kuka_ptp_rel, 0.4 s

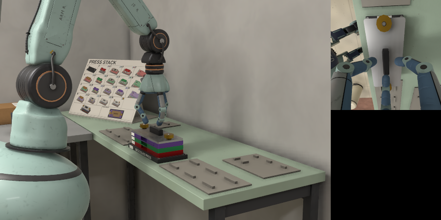R joints 16 2 130 5 39 35, 310 -90 109, 0 1 -100, 57 -82 -1, 42, tips 0 -29 146, 25 14 146, -25 15 146. Torso joints 206. Base. Camera -693 -953 374, 76 62 -17, 63 -78 -2

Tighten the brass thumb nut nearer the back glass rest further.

PTP_REL {A1 6.55, A2 -0.01, A3 0.52, A4 1.80, A5 0.01, A6 -40.09}
GRIP(42.3)
